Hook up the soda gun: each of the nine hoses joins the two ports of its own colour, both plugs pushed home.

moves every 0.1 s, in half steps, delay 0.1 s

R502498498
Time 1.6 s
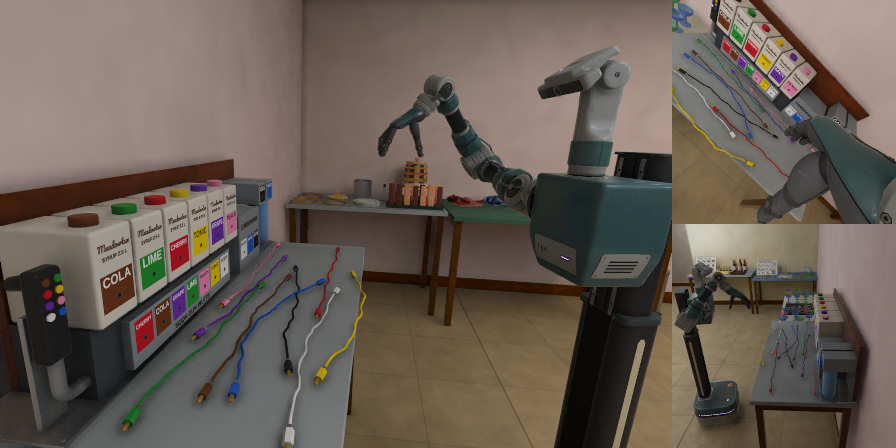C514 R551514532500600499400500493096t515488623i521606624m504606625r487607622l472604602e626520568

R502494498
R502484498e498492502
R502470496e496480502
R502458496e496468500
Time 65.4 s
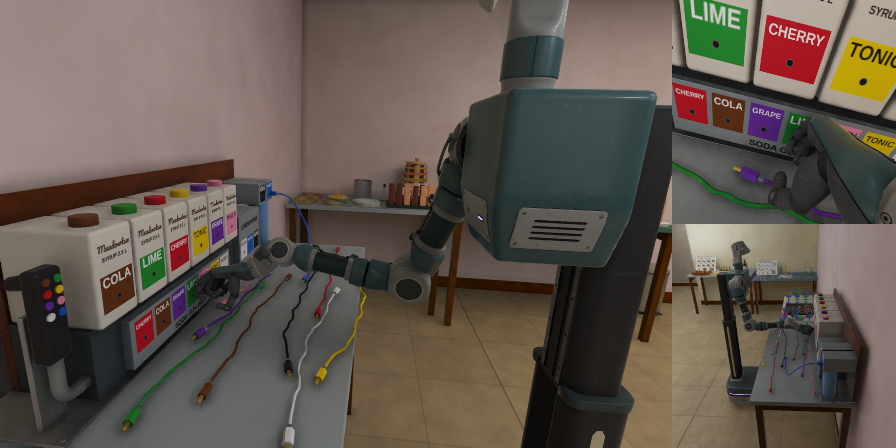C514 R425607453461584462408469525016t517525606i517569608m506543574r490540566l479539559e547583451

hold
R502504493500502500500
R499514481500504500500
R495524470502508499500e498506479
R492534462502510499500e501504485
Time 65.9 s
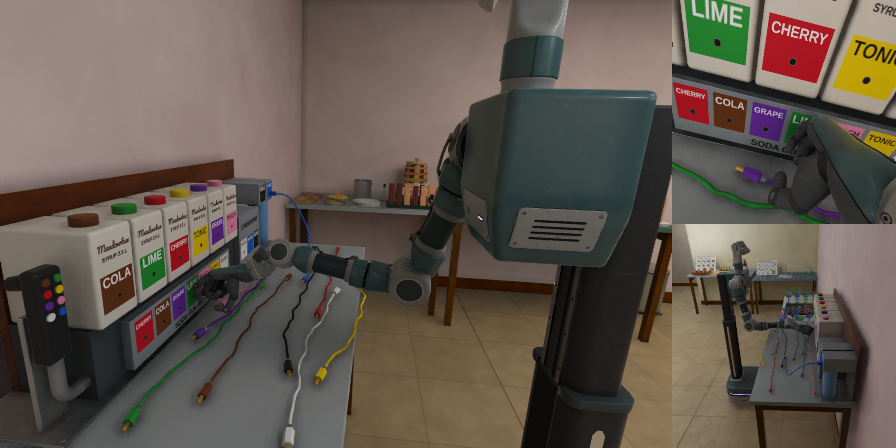C514 R425610450460584464409469528016t517525606i517569608m506543574r490540566l479539559e547584448

R493536464500508500500e501502497
R496534474500504500500e501500502
R499528485e498500501
R500520489e497500497
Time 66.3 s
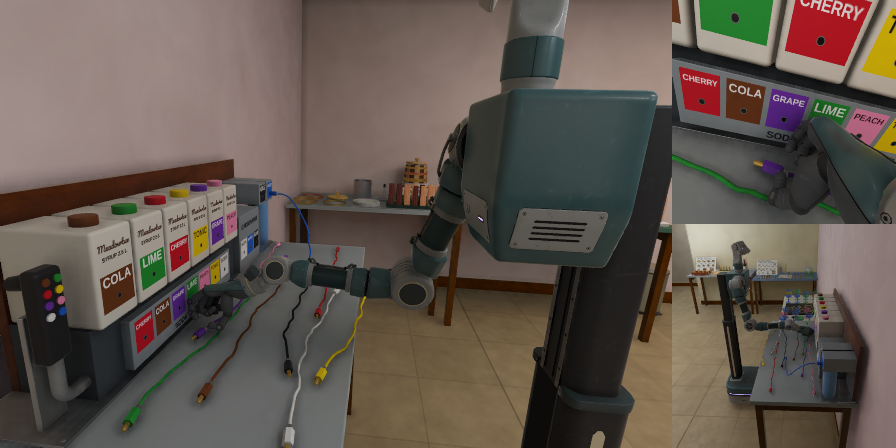C514 R423617445459584465410469531016t517525606i517569608m506543574r490540566l479539559e547584447

R502510493498500494500e492498497
R505512492495500482500e484494498
R506512493493500475500
R508512493490500474500t500497501
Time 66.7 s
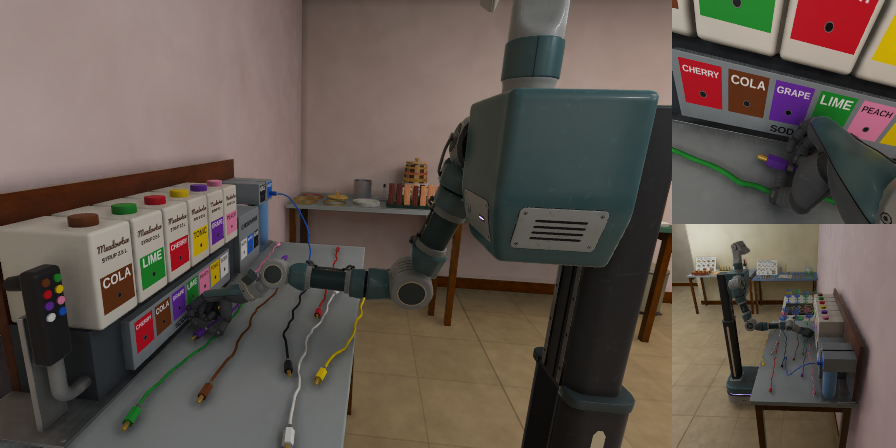C514 R424619444466587463408477532014t517527606i517569608m506543574r490540566l479539559e544583447

R509510495490502474500
R510510494492500473500t500496501
R509508495494500479500t500496501
Rt499496501
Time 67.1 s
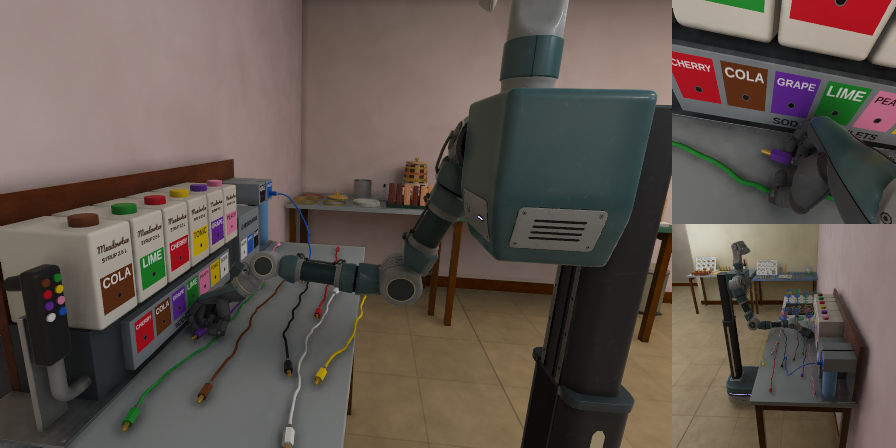C514 R425621443483589457406498533015t518526606i517569608m506543574r490540566l479539559e538581447

R506502498t499497501
hold
Rr500501500
hold
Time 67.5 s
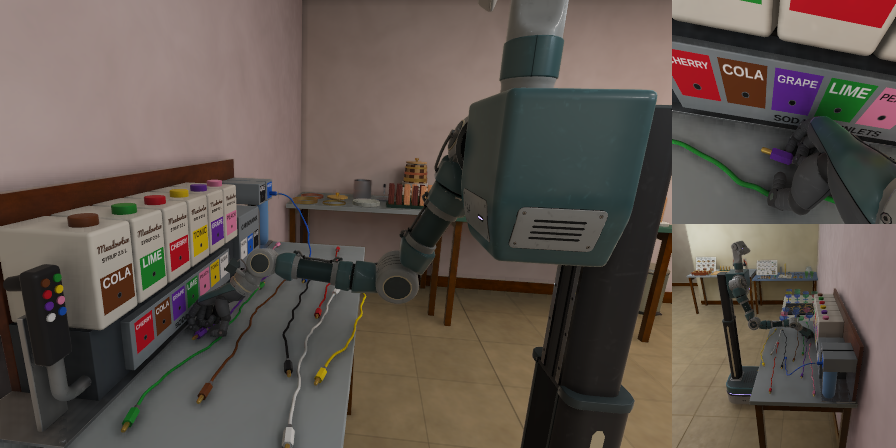C514 R426621443485589457406500533018t517524607i517569608m506543574r490540566l479539559e538581447

Rt500504500i501495500
R504504499
Ri501495500
Rt500504499i500501500
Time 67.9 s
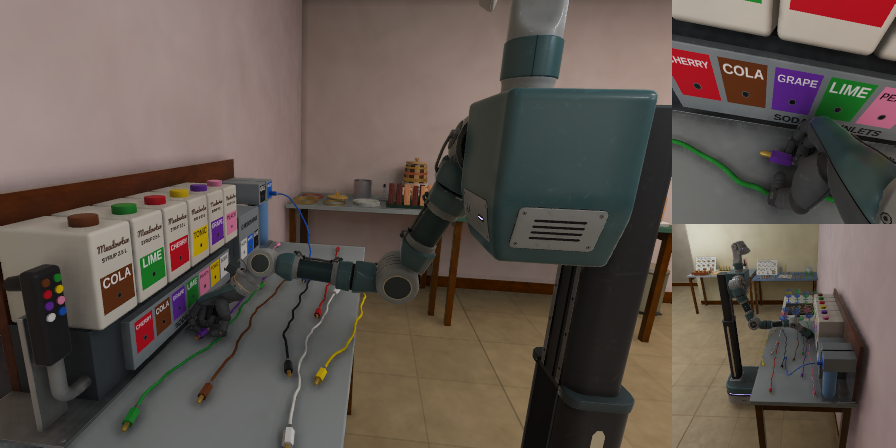C514 R426621443485589457406500533014t518525607i518565608m506543574r490541566l479539559e538581447

Ri499502500
R499502498t499504500
Rt499505500
hold
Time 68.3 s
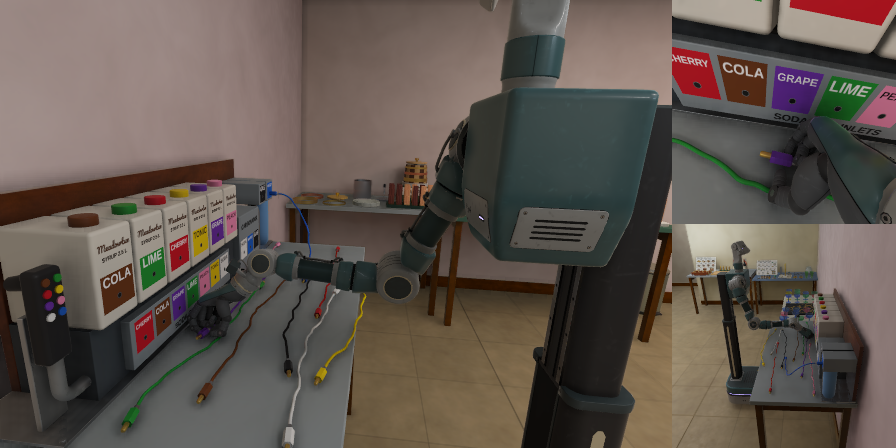C514 R426621443485589457406501533012t518528607i517566608m506543574r490541566l479539559e538581447

Rt499505500
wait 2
Rt499503499
hold
Rt499501499
Rt500504498i501494498m500500499r500500499l500501499
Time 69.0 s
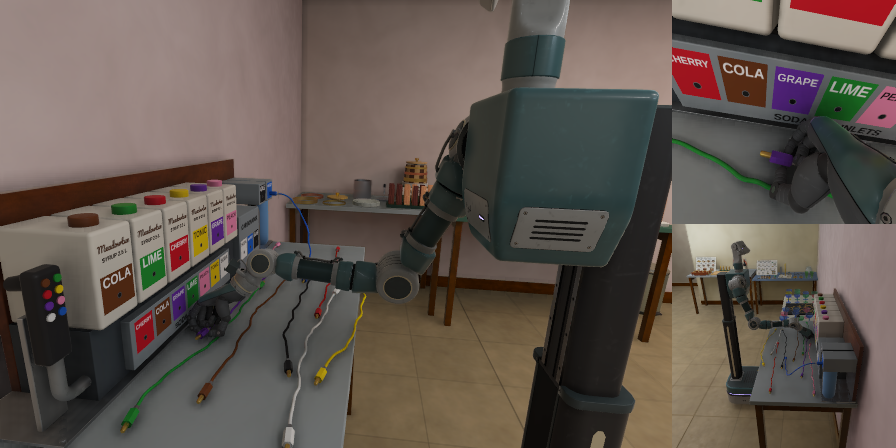C514 R426621443485589457406501533009t518531607i517567608m506543574r490541566l479539559e538581447

Rt499501500i500497500m499500500r500499500l500500501
Rt499503500i500495500l500500501
Ri500501501m500500501r500500501
hold
